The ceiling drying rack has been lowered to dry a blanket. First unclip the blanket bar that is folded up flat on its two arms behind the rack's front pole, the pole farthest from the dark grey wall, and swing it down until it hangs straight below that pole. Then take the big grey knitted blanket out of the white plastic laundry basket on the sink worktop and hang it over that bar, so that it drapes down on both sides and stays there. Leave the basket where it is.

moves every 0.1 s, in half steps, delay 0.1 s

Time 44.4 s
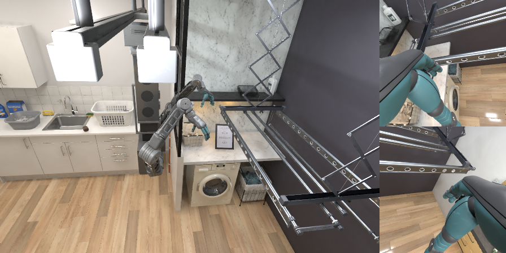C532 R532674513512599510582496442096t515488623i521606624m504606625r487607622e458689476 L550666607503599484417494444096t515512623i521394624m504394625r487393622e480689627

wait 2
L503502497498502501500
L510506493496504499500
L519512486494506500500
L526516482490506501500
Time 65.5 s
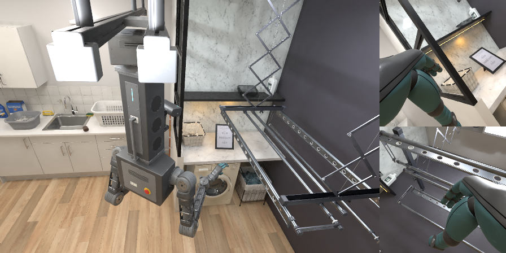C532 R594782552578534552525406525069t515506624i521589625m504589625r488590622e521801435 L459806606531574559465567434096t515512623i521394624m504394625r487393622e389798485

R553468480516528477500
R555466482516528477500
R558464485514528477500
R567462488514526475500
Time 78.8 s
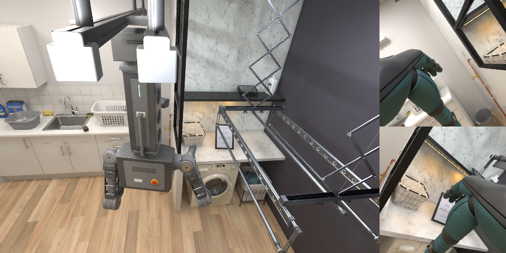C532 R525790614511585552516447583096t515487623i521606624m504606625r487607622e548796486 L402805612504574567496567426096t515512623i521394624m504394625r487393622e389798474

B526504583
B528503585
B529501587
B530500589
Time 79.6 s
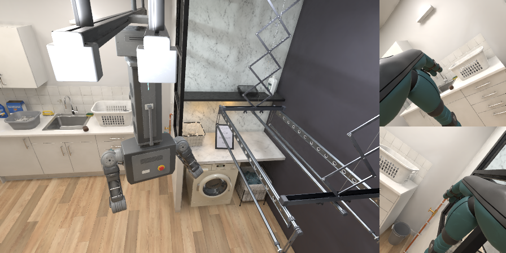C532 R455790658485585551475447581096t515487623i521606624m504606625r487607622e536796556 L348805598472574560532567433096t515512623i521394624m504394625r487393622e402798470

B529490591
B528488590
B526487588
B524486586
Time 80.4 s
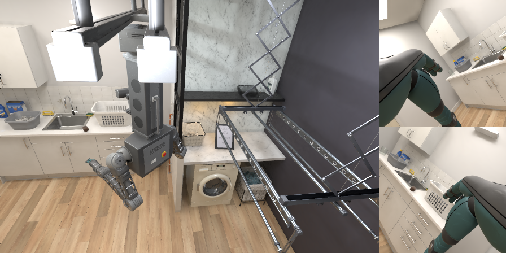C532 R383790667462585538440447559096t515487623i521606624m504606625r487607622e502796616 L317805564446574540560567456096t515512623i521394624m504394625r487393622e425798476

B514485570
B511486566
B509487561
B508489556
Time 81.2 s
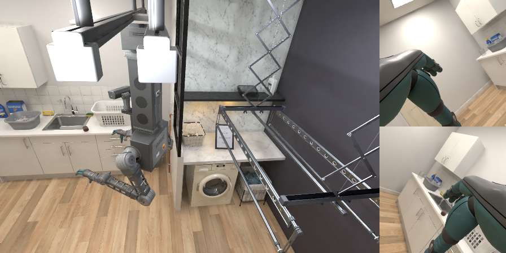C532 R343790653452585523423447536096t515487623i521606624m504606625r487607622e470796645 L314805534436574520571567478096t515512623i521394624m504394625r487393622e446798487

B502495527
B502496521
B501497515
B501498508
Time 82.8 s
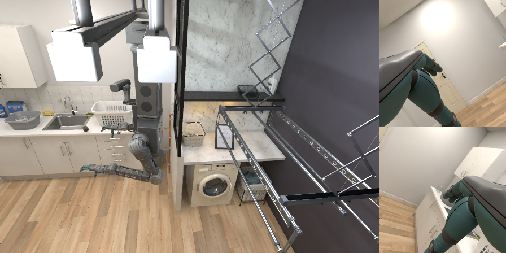C532 R312790672448585509417447514096t515487623i521606624m504606625r487607622e437796696 L317805550433574502574567498096t515512623i521394624m504394625r487393622e456798537

B510435537
B507440534
B505447530
B503456525
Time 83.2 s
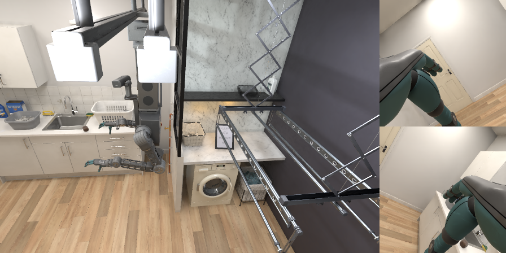C532 R303790684447585504416447506096t515487623i521606624m504606625r487607622e423796723 L319805563433574496574567505096t515512623i521394624m504394625r487393622e459798567

B502466520
B501477514
B500488507
B500495502
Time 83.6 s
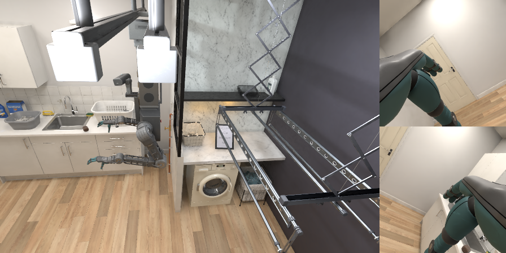C532 R297790692447585501415447501096t515487623i521606624m504606625r487607622e415796737 L321805571434574491574567510096t515512623i521394624m504394625r487393622e460798584

B500495500
B500490500
B500482500
B500476500
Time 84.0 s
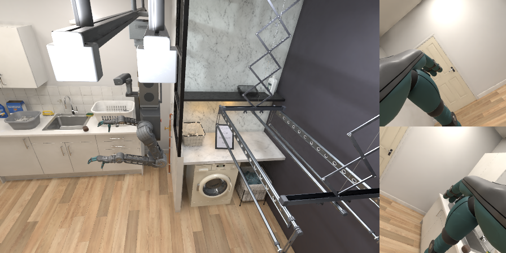C532 R297790694447585501415447501096t515487623i521606624m504606625r487607622e415796740 L321805574434574491574567510096t515512623i521394624m504394625r487393622e460798586

B500470500
B501465500
B501459500
B500454500
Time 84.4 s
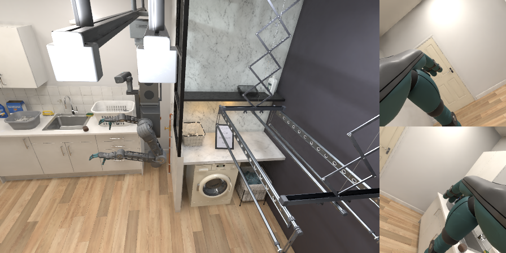C532 R296790704447585501415447501096t515487623i521606624m504606625r487607622e413796751 L319805584434574491574567510096t515512623i521394624m504394625r487393622e459798598

B500450500
B500446501
B500441501
B501437501
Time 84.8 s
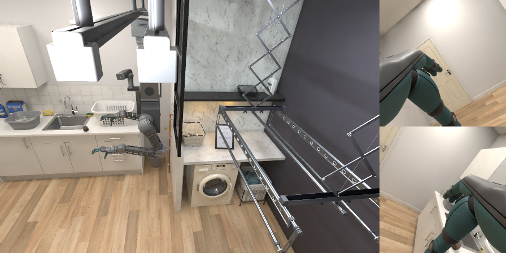C532 R293790724447585501415447501096t515487623i521606624m504606625r487607622e410796771 L317805604434574491574567510096t515512623i521394624m504394625r487393622e456798617

B501434500
B500431500
R502500499499500498500 B500428500
B500426501
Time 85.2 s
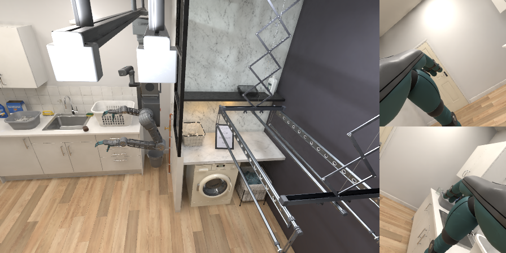C532 R289790754447585501415447501096t515487623i521606624m504606625r487607622e406796797 L313806634434575491574567510096t515512623i521394624m504394625r487393622e452798644

B500424501
B501423501
B501422500
R498500501 B500421500
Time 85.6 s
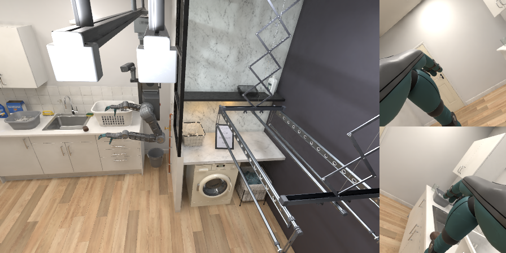C532 R285790781447585500415447501096t515487623i521606624m504606625r487607622e401796828 L309806661434574491574567510096t515512623i521394624m504394625r487393622e448798675

B500421500
B500421501
B500422501
B500424501
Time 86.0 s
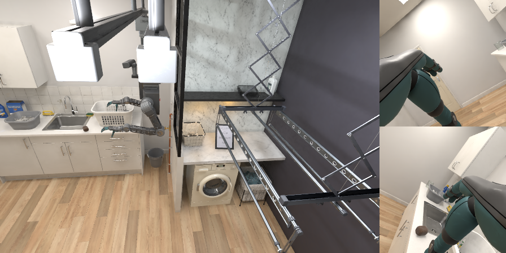C532 R279790817447585500415447501096t515487623i521606624m504606625r487607622e397796860 L304805697434574491574567510096t515512623i521394624m504394625r487393622e444798707

B500426500
B500428500
B500430500
B500433501
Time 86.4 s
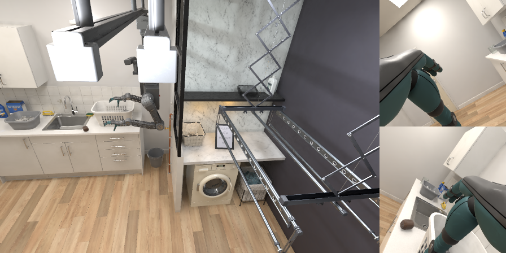C532 R275790847447585500415447500096t515487623i521606624m504606625r487607622e392796890 L300805726434574491574567510096t515512623i521394624m504394625r487393622e439798737

B500437501
B500441500
B500445500
B500449500
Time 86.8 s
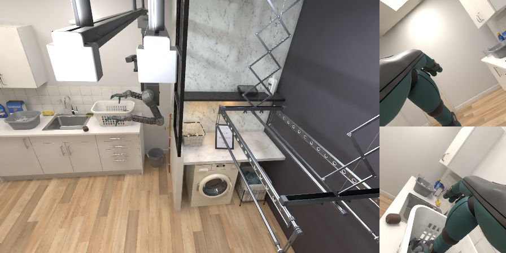C532 R272790869447585500415447500096t515487623i521606624m504606625r487607622e389796916 L297805749434574491574567510096t515512623i521394624m504394625r487393622e436798763

B500454501
B500459500
B500465500
B500470500
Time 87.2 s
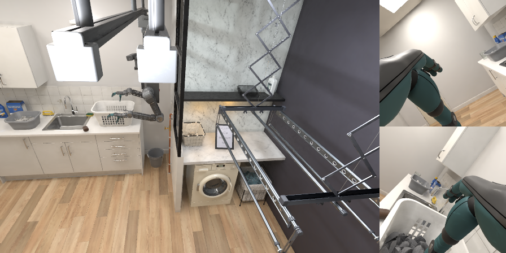C532 R269790888447585500415447500096t515487623i521606624m504606625r487607622e386796935 L294805768434574491574567511096t515512623i521394624m504394625r487393622e433798782

B500476500
B500482500
B500488500
B500494500
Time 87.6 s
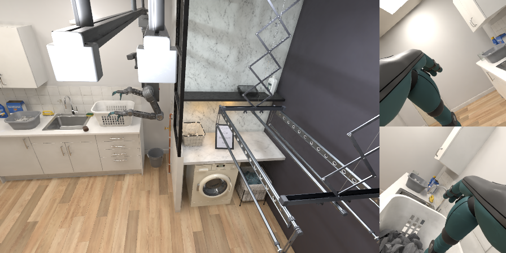C532 R268790899447585500415447500096t515487623i521606624m504606625r487607622e384796945 L293805779434574491574567510096t515512623i521394624m504394625r487393622e432798793

hold
hold
hold
hold
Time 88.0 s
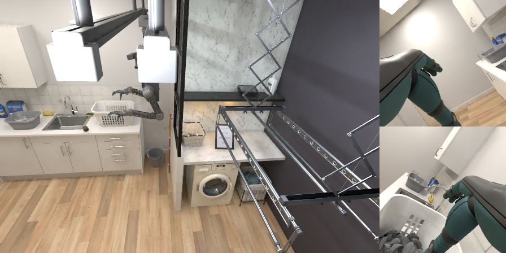C532 R267790900447585500415447500096t515487623i521606624m504606625r487607622e384796947 L292805780434574491574567510096t515512623i521394624m504394625r487393622e431798794

hold
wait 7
R492516507500498492500
R481536512501498483500
R466560520502496472500
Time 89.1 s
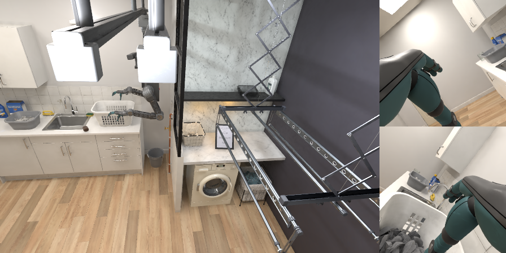C532 R267791900449586500414449500096t515487623i521606624m504606625r487607622e383796947 L293805780434574491574567510096t515512623i521394624m504394625r487393622e431798794

R459578524502494464500
R454586528501494462500
R454586528501494460500
R455590526501494460500
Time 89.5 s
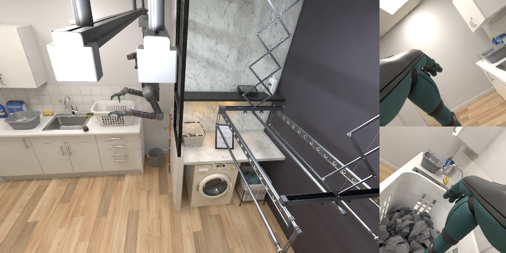C532 R260806905470595500405470496096t515487623i521606624m504606625r487607622e373794950 L292805780434574491574567510096t515512623i521394624m504394625r487393622e431798794

R454594528503494462500
R459602524502494464500
R464608521502494470500
R475614516500496479500
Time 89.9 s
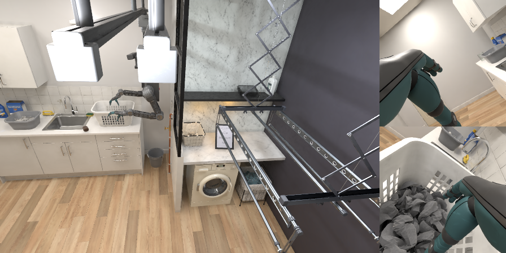C532 R251829911500600500400500491096t515487623i521606624m504606625r487607622e360792949 L292805780434574491574567510096t515512623i521394624m504394625r487393622e431798794

R484616511502498485500
R493614504
R496608501
R502602499
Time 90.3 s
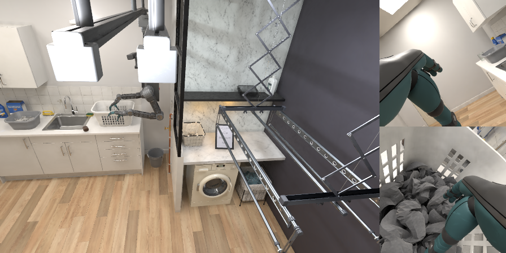C532 R248852912509600501401509490096t515487623i521606624m504606625r487607622e354792943 L292805780434574491574567510096t515512623i521394624m504394625r487393622e431798794

R502592499
R500580500
R500572500
R500566500
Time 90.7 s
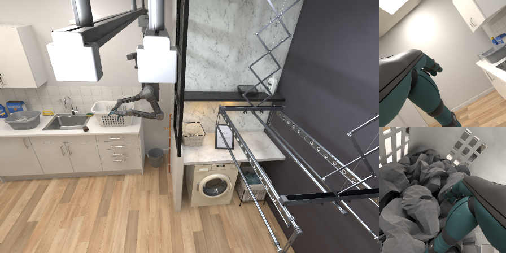C532 R248870913509600501401509490096t515487623i521606624m504606625r487607622e352794937 L292805780434574491574567510096t515512623i521394624m504394625r487393622e431798794

R502562499
R502552501
R504542501
R508530500t501511502i500492502m500494501r500495500
